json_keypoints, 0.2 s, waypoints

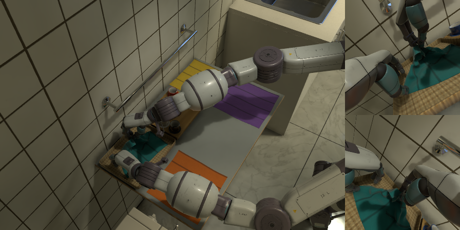R 998 271 89, 21 3 -98, 96 16 21, 0, tips 21 51 151, 30 69 154, 6 67 153. L 982 401 36, 32 -11 -94, -89 30 -34, 45, tips 21 -25 153, 30 -90 155, 6 -90 155. Base. Camera 507 987 1278, 24 -58 -78, -94 -35 -2
{"right": {"points": [972.8, 266.8, 206.7, 987.9, 269.4, 87.3, 1007.2, 272.7, 91.4], "thumb": [21.4, 50.9, 151.4], "index": [29.8, 69.1, 154.0], "middle": [5.6, 66.9, 153.3]}, "left": {"points": [943.6, 413.3, 148.6, 953.5, 410.3, 24.8, 1011.3, 390.9, 46.8], "thumb": [21.2, -25.2, 153.1], "index": [30.0, -90.3, 154.6], "middle": [6.3, -90.5, 154.6]}, "base": [0.0, 0.0, 0.000]}

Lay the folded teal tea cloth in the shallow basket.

{"right": {"points": [977.2, 271.9, 195.3, 992.5, 273.8, 75.9, 1011.8, 276.8, 80.1], "thumb": [22.1, 55.4, 150.4], "index": [29.1, 64.2, 152.0], "middle": [5.6, 66.5, 153.2]}, "left": {"points": [942.7, 413.9, 138.0, 947.7, 412.3, 12.1, 1015.7, 389.4, 38.3], "thumb": [21.5, -13.9, 154.4]}}
